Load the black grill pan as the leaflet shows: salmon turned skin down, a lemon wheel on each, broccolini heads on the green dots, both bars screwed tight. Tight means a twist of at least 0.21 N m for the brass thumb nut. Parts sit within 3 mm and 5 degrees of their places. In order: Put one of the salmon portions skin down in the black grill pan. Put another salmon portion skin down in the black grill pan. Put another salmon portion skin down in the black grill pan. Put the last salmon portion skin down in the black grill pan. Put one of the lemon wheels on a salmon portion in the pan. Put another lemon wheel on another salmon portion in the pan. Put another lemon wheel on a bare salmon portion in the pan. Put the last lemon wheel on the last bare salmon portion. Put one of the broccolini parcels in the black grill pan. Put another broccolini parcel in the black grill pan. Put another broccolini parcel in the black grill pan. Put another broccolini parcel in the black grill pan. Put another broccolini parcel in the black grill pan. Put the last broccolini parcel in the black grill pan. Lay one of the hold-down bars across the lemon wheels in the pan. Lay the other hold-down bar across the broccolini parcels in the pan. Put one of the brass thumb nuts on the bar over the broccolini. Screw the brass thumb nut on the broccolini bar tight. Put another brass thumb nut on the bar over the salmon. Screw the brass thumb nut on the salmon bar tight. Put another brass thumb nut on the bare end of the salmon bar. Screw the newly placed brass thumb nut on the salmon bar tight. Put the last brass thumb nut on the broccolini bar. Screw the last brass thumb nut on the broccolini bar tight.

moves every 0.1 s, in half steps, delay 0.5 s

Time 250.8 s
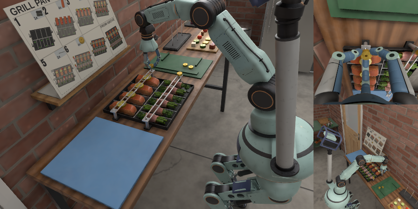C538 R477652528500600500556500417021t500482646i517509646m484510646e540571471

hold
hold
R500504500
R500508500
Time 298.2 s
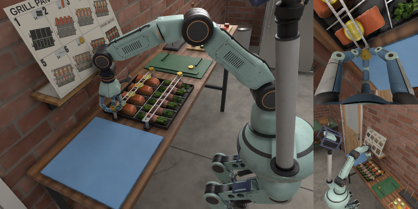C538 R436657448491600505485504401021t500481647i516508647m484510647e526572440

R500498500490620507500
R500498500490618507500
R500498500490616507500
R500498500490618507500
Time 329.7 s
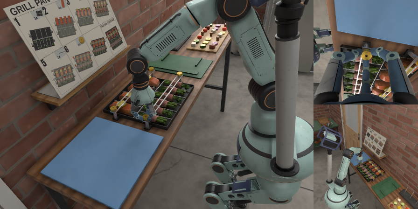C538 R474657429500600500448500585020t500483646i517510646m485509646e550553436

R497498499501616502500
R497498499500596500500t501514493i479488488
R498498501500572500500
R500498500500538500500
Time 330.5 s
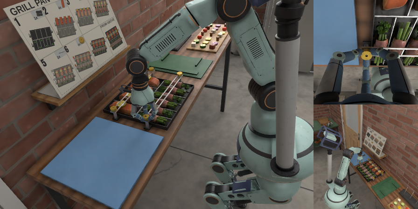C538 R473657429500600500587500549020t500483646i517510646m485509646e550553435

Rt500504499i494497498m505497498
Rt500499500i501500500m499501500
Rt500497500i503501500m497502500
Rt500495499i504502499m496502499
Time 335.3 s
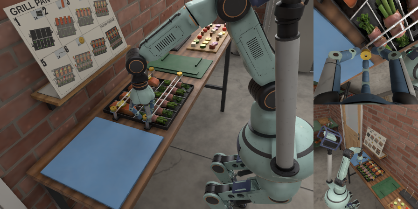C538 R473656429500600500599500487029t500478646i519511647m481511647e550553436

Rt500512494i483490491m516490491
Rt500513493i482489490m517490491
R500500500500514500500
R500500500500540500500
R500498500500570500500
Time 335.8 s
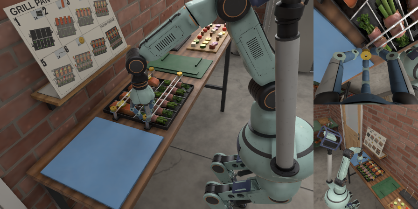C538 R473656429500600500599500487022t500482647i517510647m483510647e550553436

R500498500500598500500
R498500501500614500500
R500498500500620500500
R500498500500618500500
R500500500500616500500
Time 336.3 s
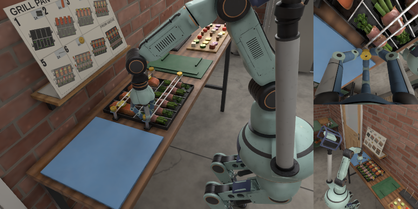C538 R473657429500600500594500467021t500482646i516509647m484510646e550553436

R500498500500618500500
R500498500500620500500m514489491
R500498500500616500500
R500498500500618500500
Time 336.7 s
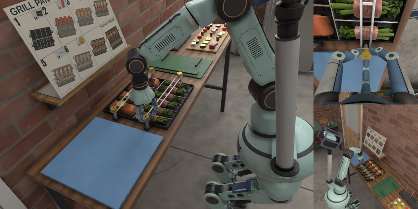C538 R473657429500600500537500407021t500482646i517509647m485510646e550553436

R500498500500618500500
R500498500500620500500
R500498500500618500500
R500498500500620500500
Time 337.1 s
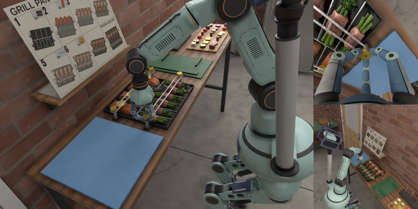C538 R473657429500600500453500412021t500482646i517509647m484510646e550553436

R500498500500618500500
R500498500500618500500
R500498500500620500500
R500498500500618500500
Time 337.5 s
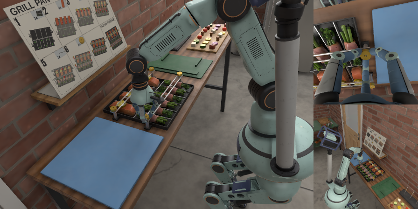C538 R473657429500600500402500481021t500481646i516509647m484509646e550553436

R499498498500618500500
R499498498501620502500
R500498500501618502500
R500498500500618500500
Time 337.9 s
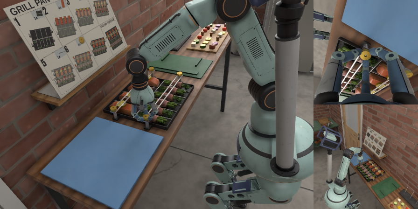C538 R473657429500600500423500564021t500481646i516509646m484509646e550553436

R499498498500618500500
R499498498500618500500
R499498498500604500500
R499498498500586500500
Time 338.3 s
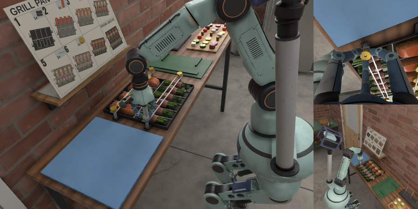C538 R473657429500600501501499600021t500481646i516510646m483509646e550553436

R499498498501556502500
R500498500501526502500
R500498500500506500500
hold
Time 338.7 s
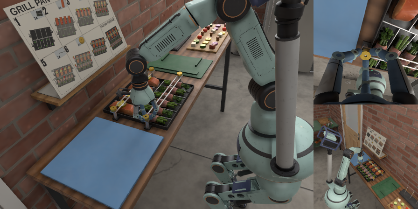C538 R473657429500600500571500570021t500482646i516510646m484509646e550553436

hold
Rt500507497i492495496m508495496
Rt500501500i499500500m501500500
Rt500498500i502501500m498501500
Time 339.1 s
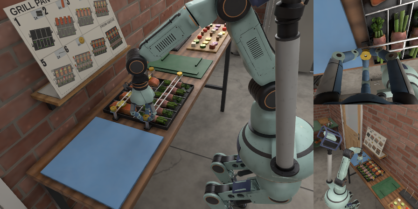C538 R473657429500600500594500533021t500482646i516510646m484509646e550553436

Rt500496500i503502500m497502500
Rt500494499i505503499m495503499
Rt500495500i505502500m495503500
R500500500m497502500
hold
R500500500500486500500
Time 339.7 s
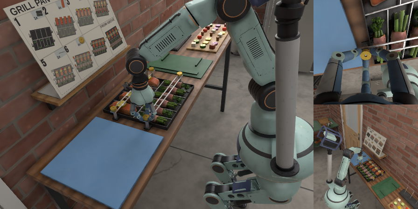C538 R473657429500600500594500533027t500479647i518511647m481511647e550553436

R500498500500460500500
R500496500500430500500
R500498500500402500500
R500498500500386500500
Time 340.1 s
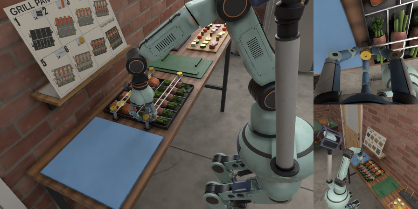C538 R473656429500600500594500533036t500474646i523513647m477513646e550553436

R500500500500384500500
R500500500500382500500
R500500500500380500500
R500500500500380500500
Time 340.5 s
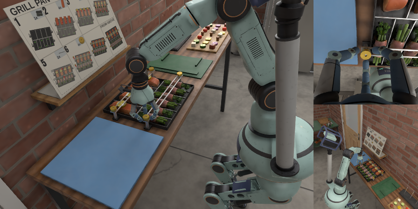C538 R473656429500600500575500566036t500474646i523513647m477513646e550553436

R500500500500380500500
R500500500499380498500
R500500500499384498500
R498500501500384500500
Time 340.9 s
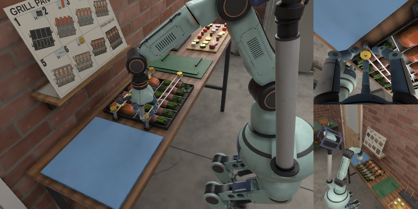C538 R473656429500600500486499599036t500474646i523513647m477513646e550553436

R500500500500384500500
R500500500500384500500
R500500500500382500500
R500500500500382500500
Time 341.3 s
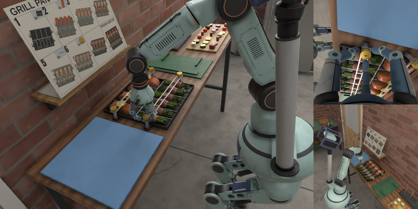C538 R473656429500600500414500551036t500474646i523513647m477513646e550553436

R500500500500382500500
R500500500500382500500
R500500500500384500500
R500500500500382500500
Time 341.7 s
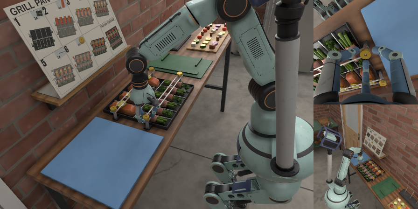C538 R473656429500600500406500465036t500474646i523513647m477513646e550553436

R500500500500382500500
R500500500500380500500
R500500500501382502500
R500502500501382502500
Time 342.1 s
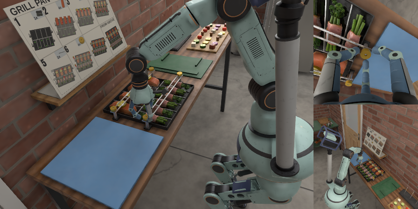C538 R473656429500600500457500410036t500474646i523513647m477513646e550553436

R500502500500380500500
R500502500500394500500
R500502500500414500500
R500500500500444500500
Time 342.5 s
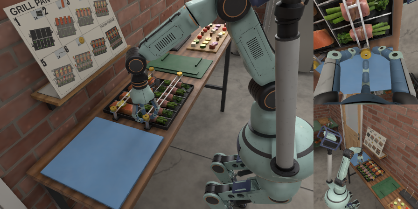C538 R473656429500600500552500414036t500474646i523513647m477513646e550553436

R500500500500476500500
hold
hold
Rt500505500i495497500m503498500
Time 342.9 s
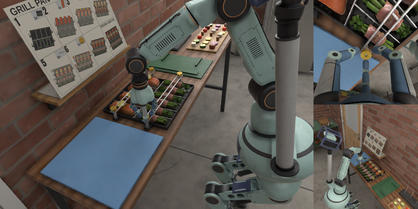C538 R473656429500600500597500476036t500474646i523513647m477513646e550553436

hold
Rt500505500i495497500m504498500
Rt500505500i495497499m504498500
Rt500505500i495497500m504498500
Rt500499500i499500500
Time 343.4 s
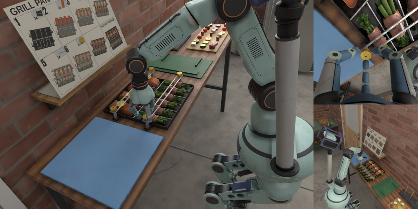C538 R473656429500600500599500487036t500475647i523513647m477513646e550553436

Rt500502499i498499499m500499500
Rt500507497i492495496m506496497
Rt500513495i486492493m512493494
Rt500515493i482490490m516491491
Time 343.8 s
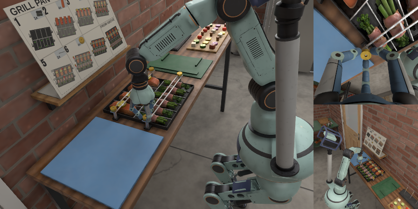C538 R473656429500600500599500486025t500480647i517510647m482511646e550553436

R500500500500504500500t500512495i485491492m513493493
R500500500500526500500t500510495i487492493m511494494
R501500497500554500500t500509496i488493494m510494495
R499500498500586500500
R500500500500608500500t500510496i486494493m510493495
R500500500500616500500t500511495i484493492m512491494
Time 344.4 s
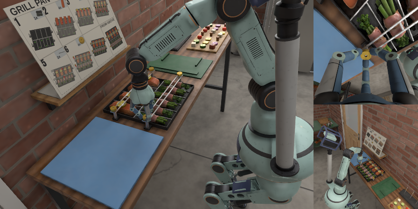C538 R473656429500600500599500486021t500482646i516509647m483510646e550553436

R499500498500620500500t500513494i483493491m513490493
R499500498500620500500i482492490m514490492
R499498498500616500500
R499498498500618500500
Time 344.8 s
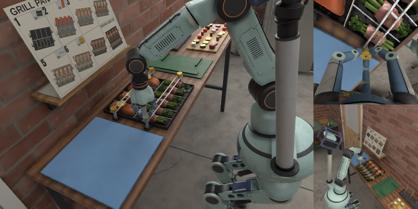C538 R473657429500600500581500442021t500482646i517508647m484510646e550553436

R499500498500618500500
R497498499500618500500
R497498499500620500500
R497498499501618502500i482494491
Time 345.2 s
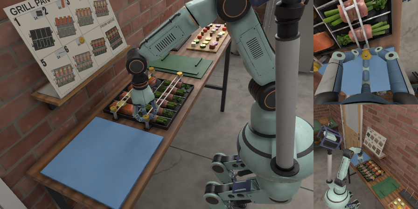C538 R473657429500600500505500400021t500482646i517508646m484510646e550553436

R497498499501618502500
R497498499498616501500
R498498501498618501500
R498498501501620502500
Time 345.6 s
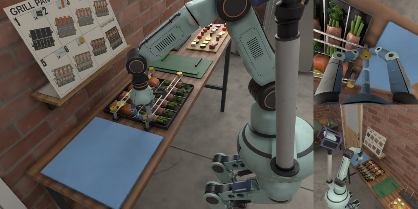C538 R473657429500600500426500432021t500482647i517508646m484510646e550553436

R498498501501620502500
R498498501500616500500
R498498501500616500500
R498498501500616500500
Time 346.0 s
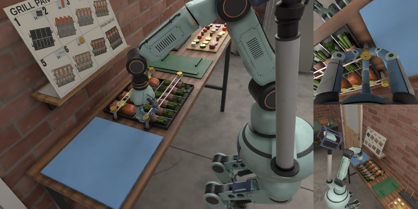C538 R473657429500600500401500514021t500482646i516508646m484509646e550553436

R498498501501618502500
R501498502501620502500
R501498502500618500500
R500498500500618500500
